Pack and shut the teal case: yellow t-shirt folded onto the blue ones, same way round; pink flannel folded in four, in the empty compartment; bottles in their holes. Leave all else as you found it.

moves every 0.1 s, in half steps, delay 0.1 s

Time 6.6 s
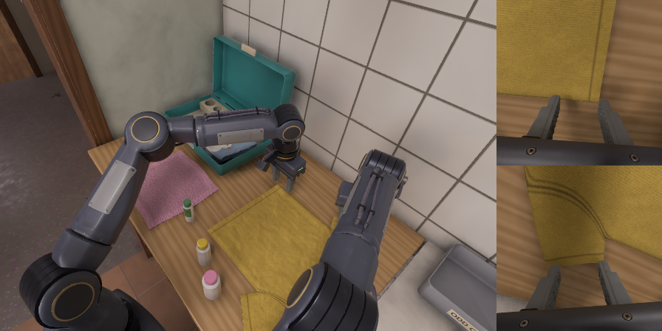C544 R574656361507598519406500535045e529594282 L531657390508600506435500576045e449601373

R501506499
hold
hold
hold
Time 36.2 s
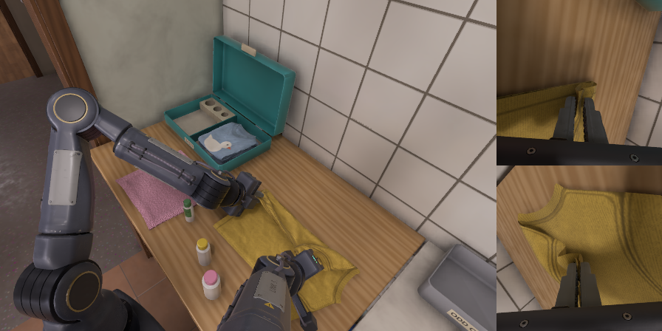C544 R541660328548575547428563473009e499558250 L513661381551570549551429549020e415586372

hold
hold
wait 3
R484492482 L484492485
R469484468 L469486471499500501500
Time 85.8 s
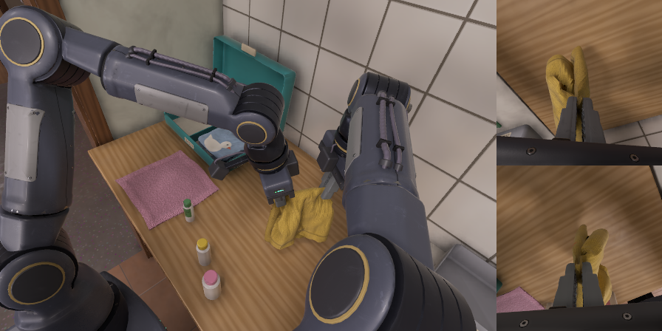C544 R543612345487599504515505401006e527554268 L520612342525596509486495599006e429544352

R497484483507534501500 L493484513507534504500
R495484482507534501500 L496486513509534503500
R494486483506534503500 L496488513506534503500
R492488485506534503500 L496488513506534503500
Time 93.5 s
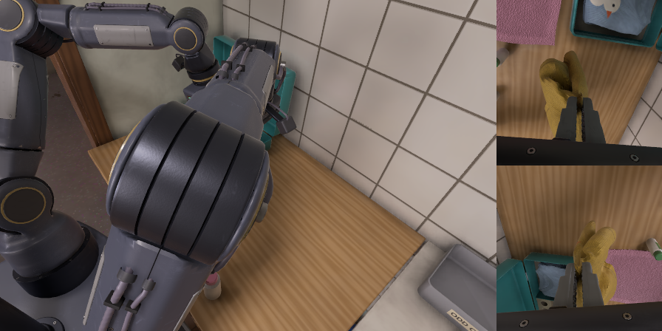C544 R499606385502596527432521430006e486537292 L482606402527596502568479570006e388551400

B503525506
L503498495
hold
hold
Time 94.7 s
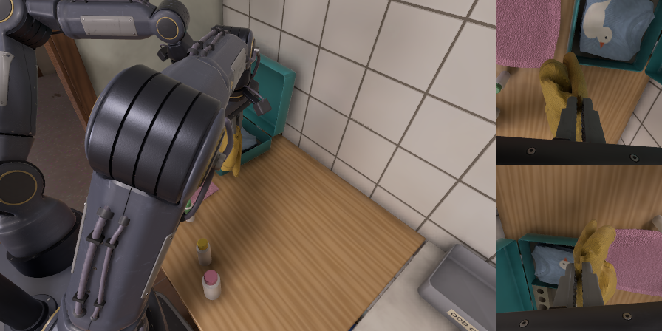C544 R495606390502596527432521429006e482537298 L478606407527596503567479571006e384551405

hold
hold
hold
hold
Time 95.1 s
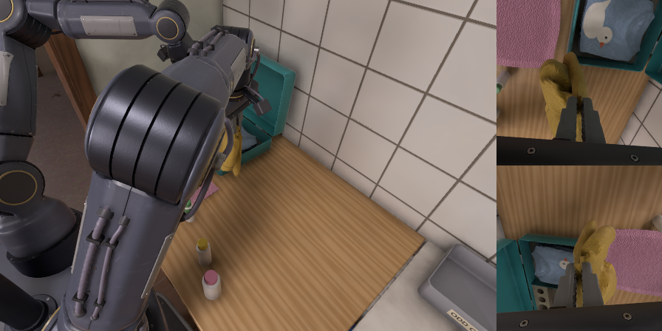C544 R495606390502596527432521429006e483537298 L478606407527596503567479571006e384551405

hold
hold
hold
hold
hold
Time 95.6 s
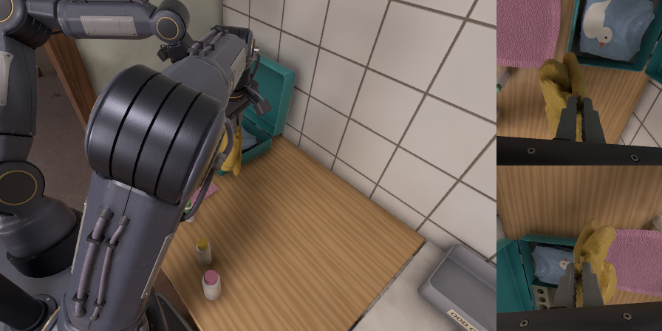C544 R495606390502596527432521429006e483537298 L478606407527596503567479571006e384551405

hold
R493498517503502497500 L493498517503502497500
R488496535506502495500 L489496536506502495500
R484496548508502491500 L486496551508502491500
R487496556509504489500 L487496559509504489500
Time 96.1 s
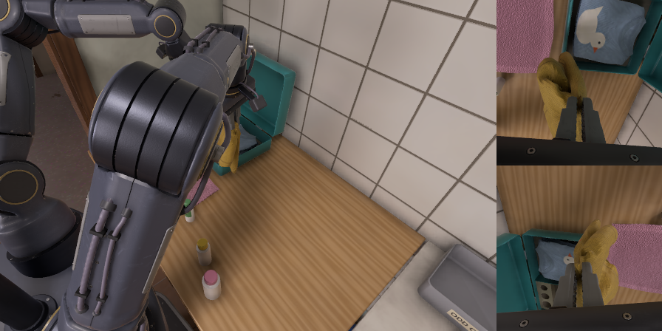C544 R493606397506595530433526431006e481538302 L476606414531595506567474570006e380551405

R488498563512504490500 L491496566512504490500
R492496568514504488500 L495496571514504488500
R499496569514504488500 L502496572515504487500
R505496567512504487500 L508496570515504487500
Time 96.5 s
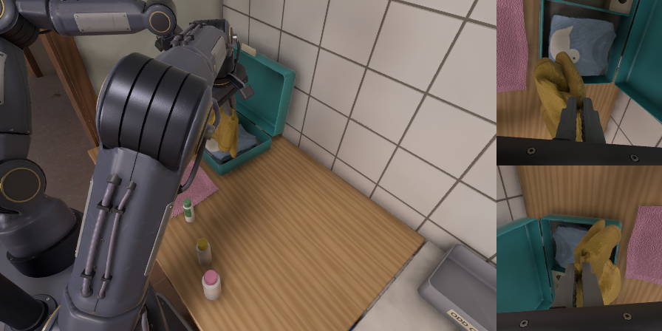C544 R492605412514591538433537435006e478541312 L475605430539591513567462564006e375553407

R517496565514504485500 L518496567514504485500
R525496560515504484500 L527498564514504485500e507528526
R531498558514504485500 L534500563514504485500
R534500558514504485500 L537502561514502485500
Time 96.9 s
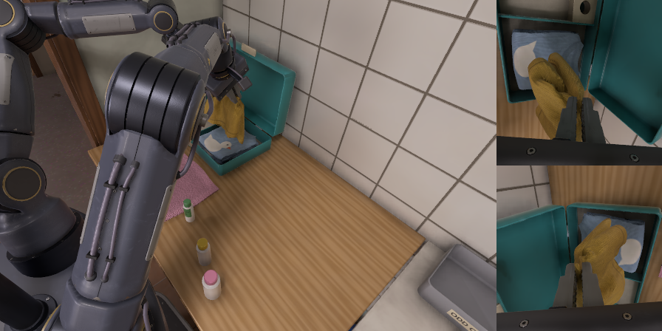C544 R496605426525585546436550441006e475545322 L480605445549585520564449558006e376558412

R540502558515504487500 L538502559514502485500
R541504554514504488500 L540502555512504487500
R542506548511504488500 L542504551511502488500
R541506544511504488500 L541506547511502488500
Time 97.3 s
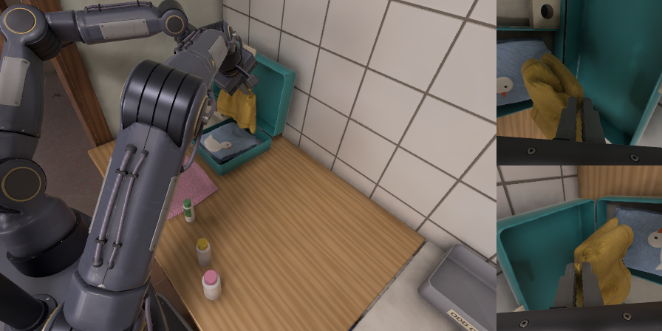C544 R505607439534578552440561448006e475552331 L489607458557578526560439552006e382564416

R536504535509502489500 L537504537511502491500
R529502528508502493500 L531502529508502493500
R517500514505502496500 L519500516505500496500
R507498502503500497500
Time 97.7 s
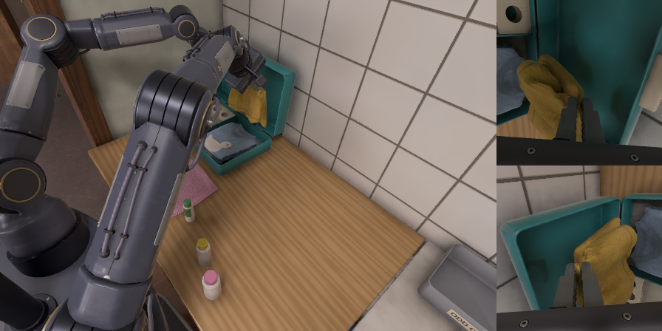C544 R512608446539574555442566452006e475557336 L496608465561573529557433548006e387568419

R499496496
hold
hold
hold
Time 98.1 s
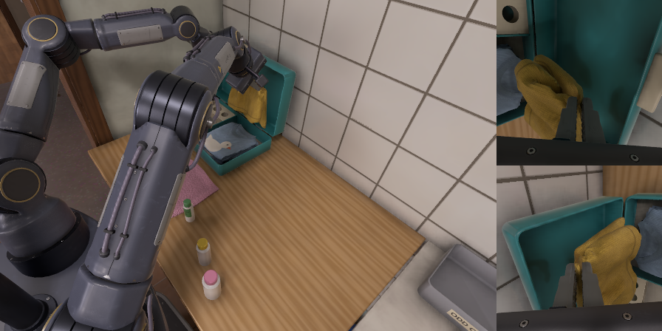C544 R512608446539573556443567452006e475557336 L496608465561573530557433548006e387568418

hold
hold
hold
hold
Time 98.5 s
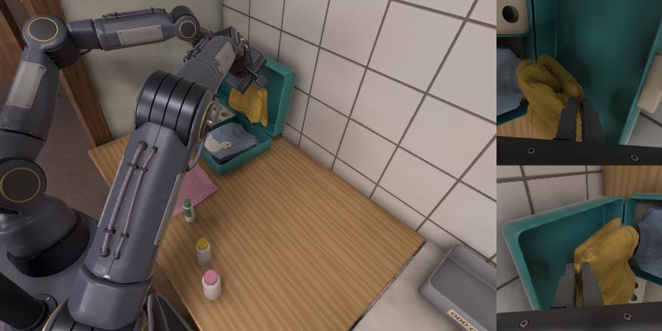C544 R512608446539573556443567452006e475557336 L496608465561573529557433548006e387568418

hold
hold
hold
hold
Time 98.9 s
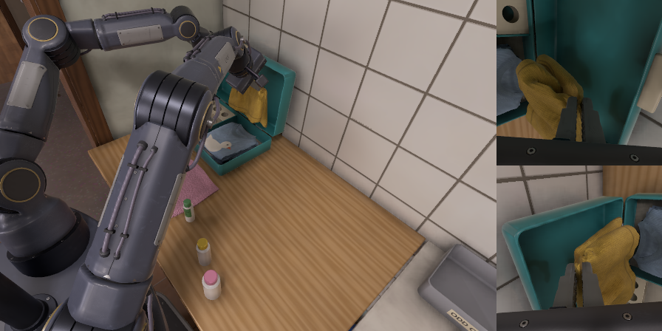C544 R511608446539573556443567452006e475557336 L496608465561573529557433548006e387568418

hold
hold
hold
hold
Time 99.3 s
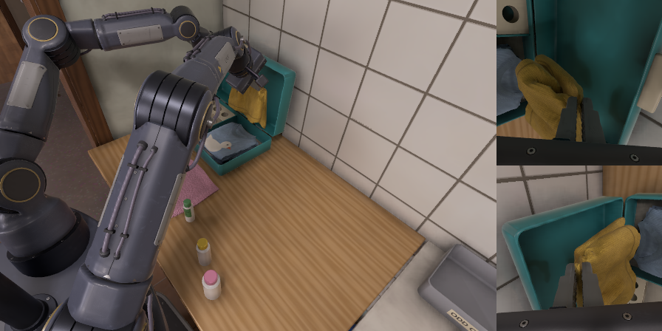C544 R511608446539573556443567452006e475557336 L496608465561573529557433548006e387568418

hold
hold
hold
hold
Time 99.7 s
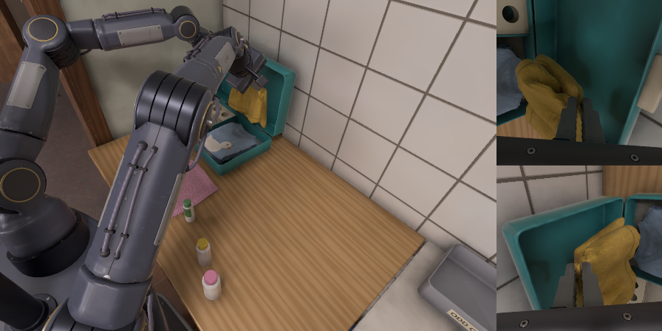C544 R511608446539573556443567452006e475557336 L496608465561573529557433548006e387568418

hold
hold
hold
hold
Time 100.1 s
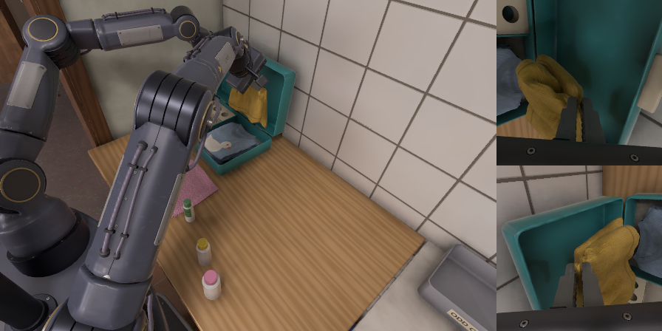C544 R511608446539573556443567452006e475557336 L496608465561573529557433548006e387568418

hold
R506504500 L504504502
R511510506502500499500 L511510506502500499500
R513514509 L513516509
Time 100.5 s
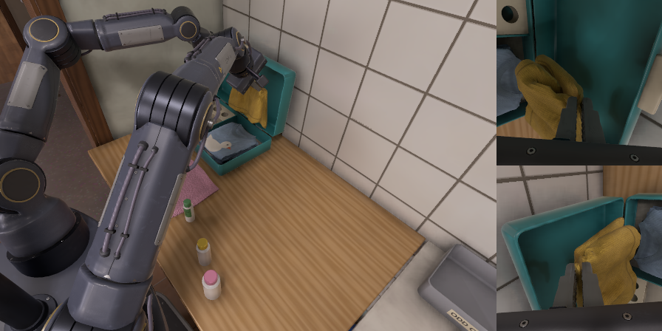C544 R513609447539573556443567452006e476558337 L497609466562573530557433548006e388569419

R512516505502500499500 L511518506503500497500
R508520501503500497500 L507520502e505520512
R504524499 L502522499e501520510
R496530495 L496528495e498512507
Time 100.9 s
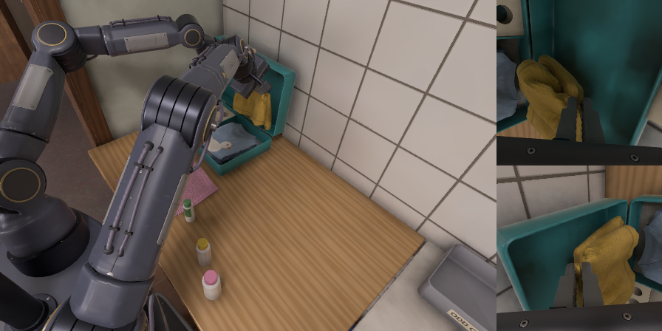C544 R514614448540572557444568453006e476560338 L499614467562572530556432547006e389573421

R492532491 L492532491
R488528486 L490530488
R487526485 L485528486
R486522483 L484522485
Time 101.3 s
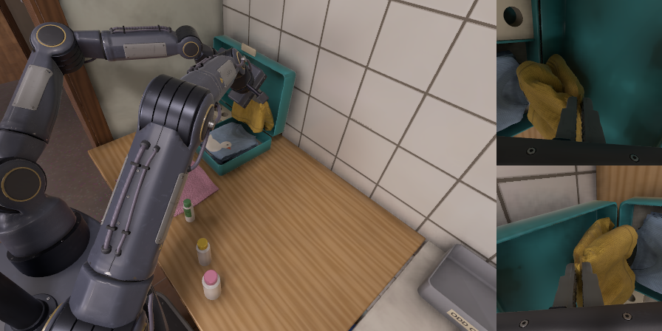C544 R512621447540572557444568453006e475559338 L496621465562572530556432547006e386573421

R481518482500500500500 L483516483
R480514480498500501500 L480514480498500501500
R479510479 L479512479
R479506479 L479508479
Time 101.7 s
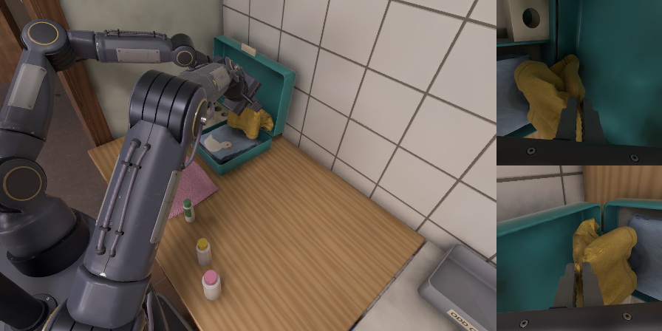C544 R508625443540573556444568452006e472556336 L492625462562573530556432548006e382571420

R479506479 L477504480
R480504480 L480502480
R483500483498500501500 L483502483498500501500
L491500489
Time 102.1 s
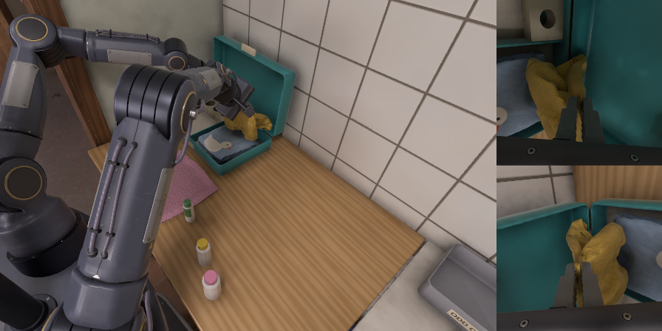C544 R504626439539573556444567452006e470553334 L488626458562573529556433548006e378568419

hold
R502498496
L500496497
hold
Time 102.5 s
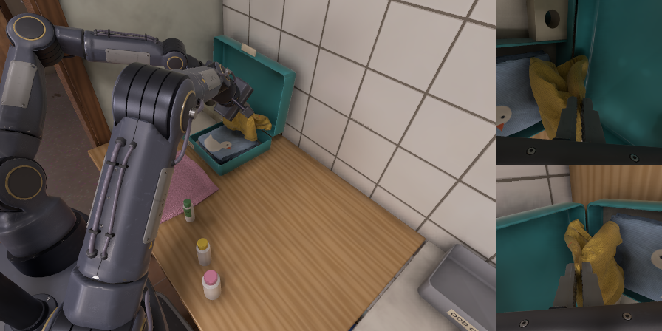C544 R503626439539574555443567451006e470553334 L488626458562573529557433548006e378568419

hold
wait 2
L500498497e511482488
Le519464476
Le523462472
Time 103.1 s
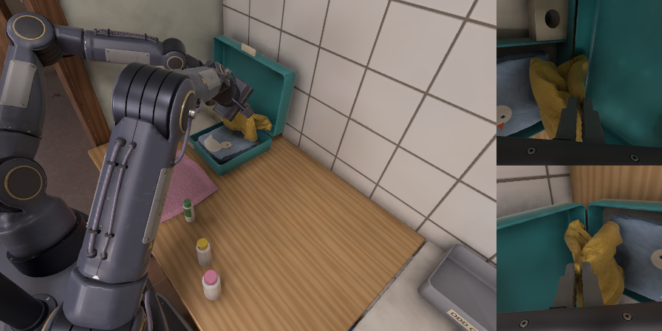C544 R503626439539574555443567451006e470553334 L488626458562573529557433548006e380564416

Le523466472
Le525468473
Le524472476
Le524476476
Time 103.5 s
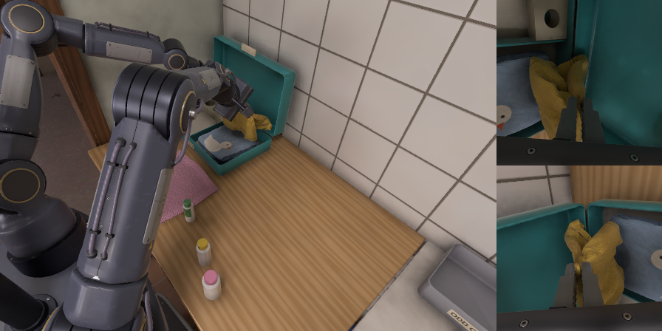C544 R503626439539574556443567452006e470553334 L488626458562573529556433548006e384556410

Le524478476
Le524480476
hold
hold
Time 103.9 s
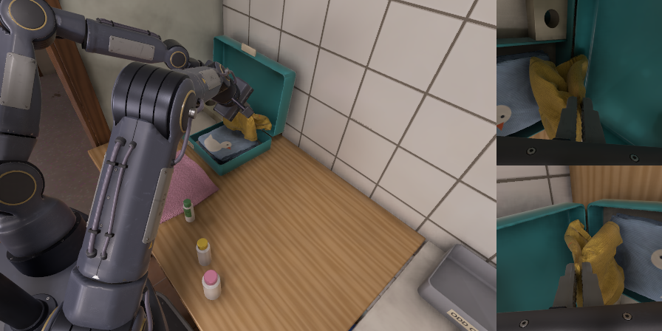C544 R503626439539574555443567452006e470553334 L488626458562573529557433548006e388552405

hold
hold
hold
R492502491 L492502491
R484504485 L484506485
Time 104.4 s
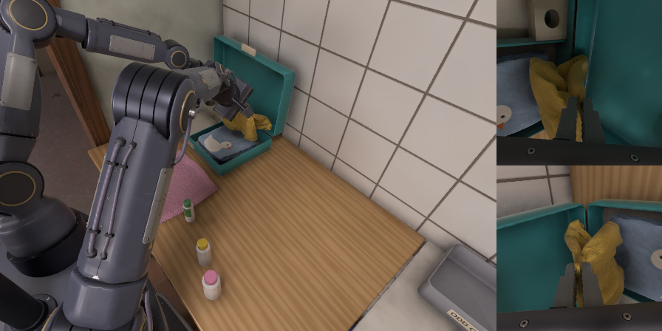C544 R503626439539574555443567452006e469553334 L487626457562573529557433548006e388552405

R477506480 L477508480501500502500
R478510477501502502500 L476510478500500503500
R476516476500502503500 L476514476
R473518475498500501500 L475516477498500501500
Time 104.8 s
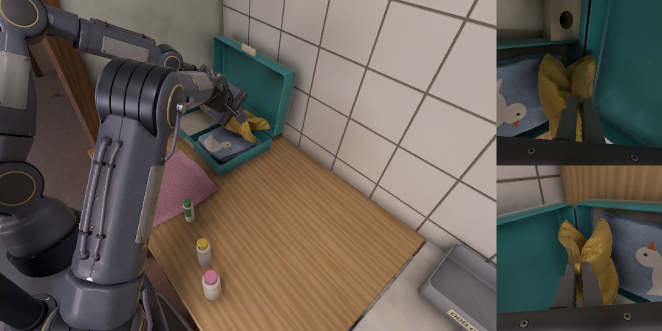C544 R498629434539574555442566452006e466550332 L482629453561574529557434548006e385549403

R473520475498500501500 L473520475498500501500
R476522476497500503500 L473522475497500503500
R478522477 L476522478
R480522480498500501500 L480522480500500503500
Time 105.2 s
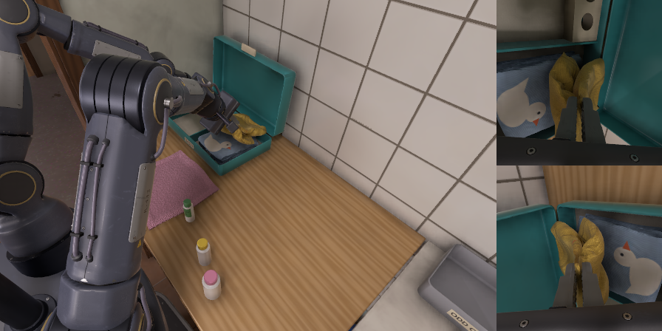C544 R492634430537575554442564451006e462549331 L477634449560575527558436550006e383548402

R483520483500500503500 L483520483500500503500
R487516485500500503500 L488516486
L493506492498500501500
R499502496 L498500494
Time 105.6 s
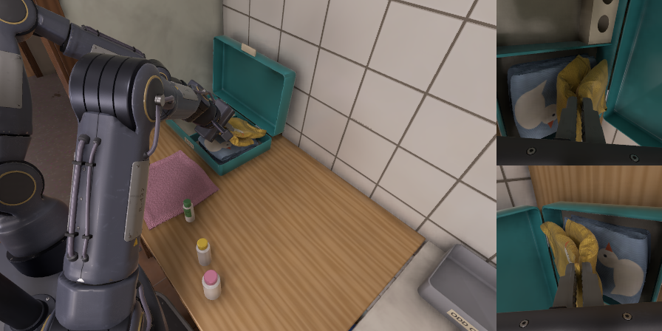C544 R490638427536576554441563450006e460548332 L474638446559576527559437550006e382548401

R500498497
hold
hold
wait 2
R495504494 L495504494502500499500
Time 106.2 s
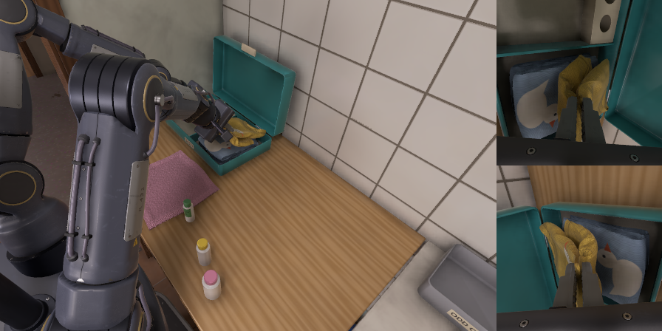C544 R490638427536576553441563450006e460548332 L474638446559577527559437551006e382548401

R491508489502500499500 L491508489
R487512488 L488512489503500497500
R485516486503500497500 L485516486
R487520485 L485520486503500497500
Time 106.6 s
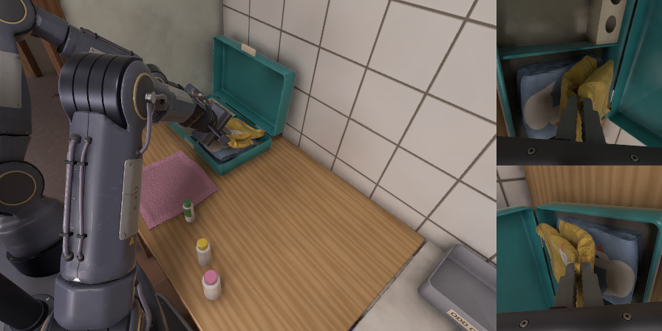C544 R487641426537575554441564451006e455548332 L471641444560575528558436550006e382547401

R486522483502500496500 L487520485
R487522485502500496500 L487522485503500497500
R485522486505500496500 L485522486505500496500
R488524486505502496500 L487524488505500496500
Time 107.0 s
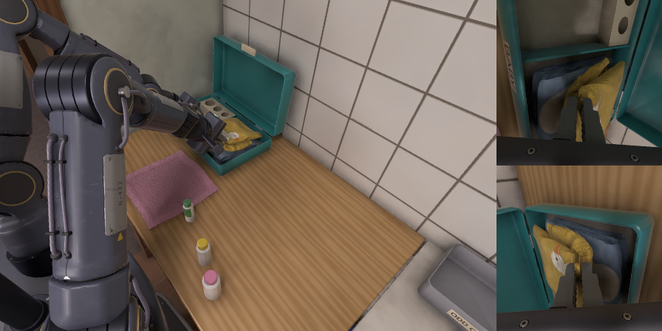C544 R484646423539573556443567452006e445550334 L468646441562573529557433548006e383547400

R490520488503502495500 L490520488505500496500
R494516490503500495500 L492516491
R493514492503500497500 L493514492503500497500
hold
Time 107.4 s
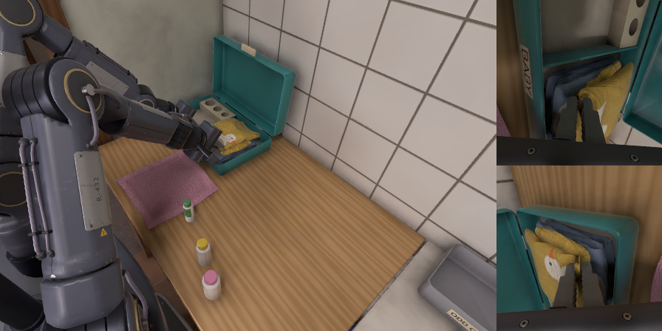C544 R482650421541571557445569454006e434554336 L466650440563571531555431547006e385547400

R499502496 L499502496
hold
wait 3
R500498497500500500520 L499498498500500500520
hold
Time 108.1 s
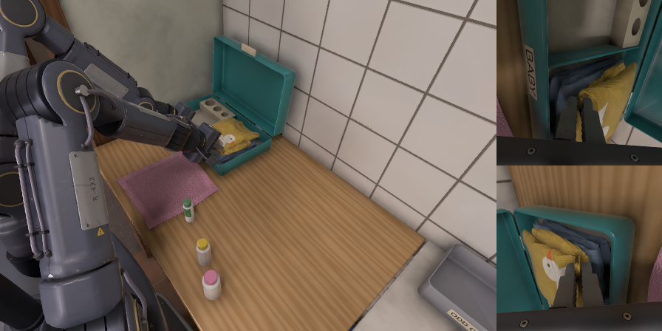C544 R482651421541571557445569454006e434554336 L466651440564571531555431547006e385547401

hold
hold
hold
hold
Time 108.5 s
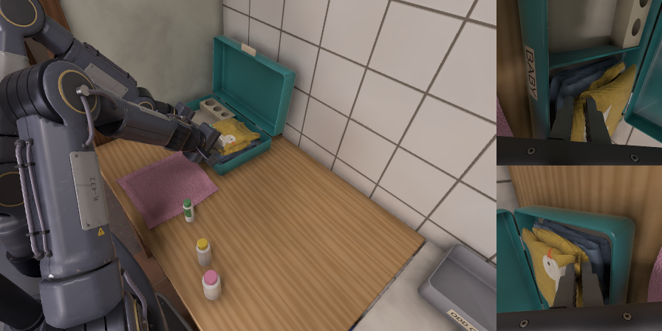C544 R482651421541571557445569453006e434554336 L466651440564571531555431547026e385547401

hold
hold
hold
hold
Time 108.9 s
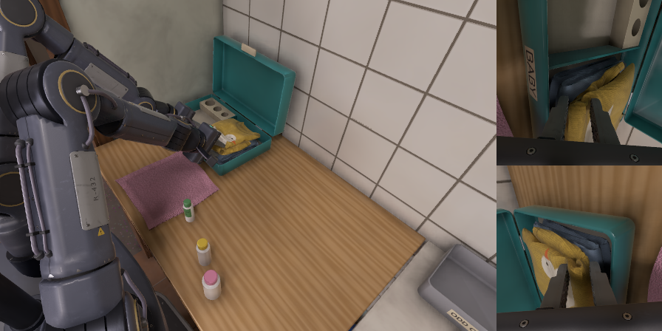C544 R482651421541571557445569454026e434554336 L466651440564571531555430547026e385547401

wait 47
R498494494 L498494494
R493490492 L495490491
R490486488 L490484488
R487484485 L488482486
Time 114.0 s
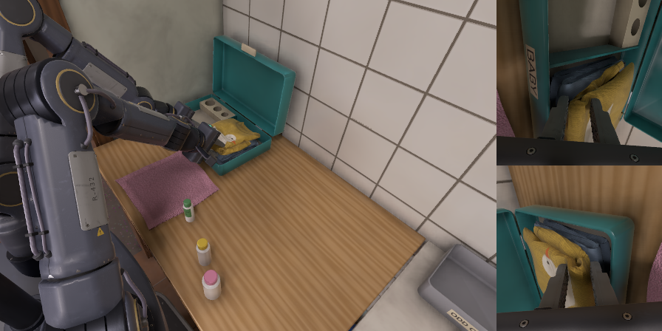C544 R481649420541571557445569454026e433553335 L465649439564571531555431547026e384546399

R484476485 L484476485
R484472485 L483472483
R481468482497500503500 L481468482498500504500
R479462479494500505500 L479462479495498507500
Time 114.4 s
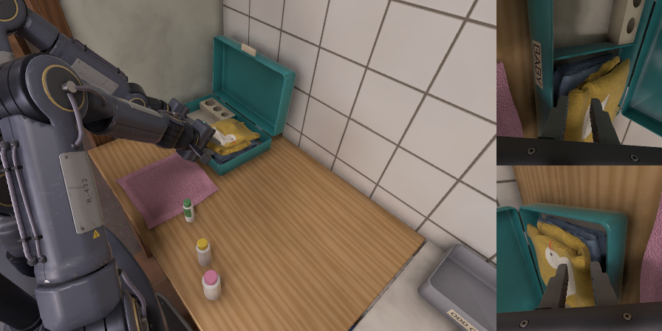C544 R477644417541571557445569453026e434548329 L461644436563571531555431547026e378542395

R478452477491502508500 L476452476494498511500
R472444474488502510500 L472444474492498515500
R468442472485502513500 L469444471490498516500e461478455
R466446466483502514500 L467446468489498518500e468480451
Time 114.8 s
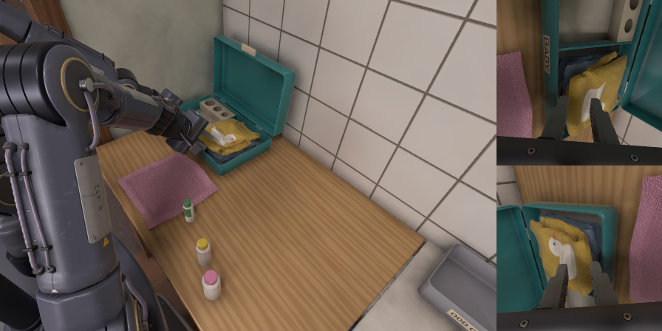C544 R471632412536579549439560448026e448539319 L455632430555579527561440552026e369537385

R465454459480502517500 L460452466487498522500
R465464451479502518500 L453462467485498526500
R466468445479502518500 L447466466485496526500
R466468437476502518500 L440468464488496526500
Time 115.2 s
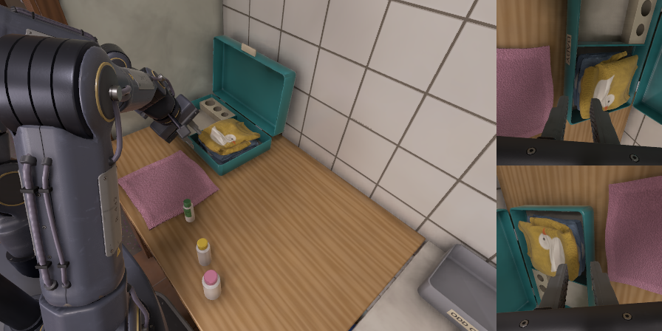C544 R463624402525590536431543441026e457535311 L445624423539590519569457559026e363534376

R467472431478502517500 L437472464488498526500
R470476431479502515500 L439476466488498523500
R471482433481500514500 L441480469489498520500
R473484436483500514500 L443484470490498519500
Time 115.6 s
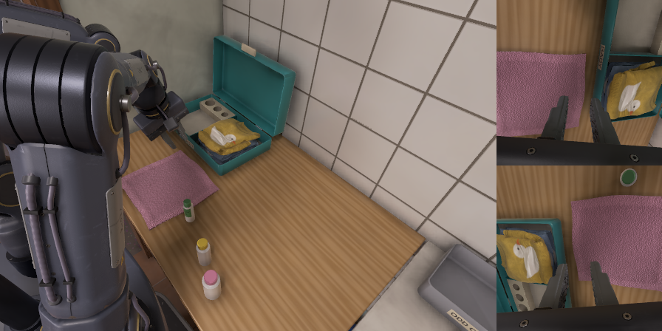C544 R457618389516596522427526437026e461533303 L433619417524596513573473562026e358533368

R477488443486502512500 L448488474492498518500
R482492452488502508500 L458492479493498514500
R488496471 L473496487495498510500
R495498488497500503500
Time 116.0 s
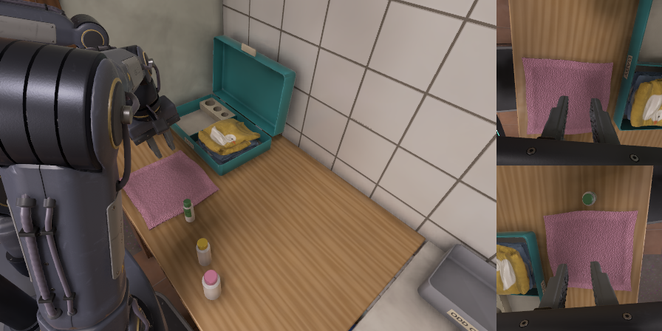C544 R452616377508599513425515435026e463531298 L422616412513599507575486565026e355533365

R500498497 L500498497500500500500
hold
hold
hold
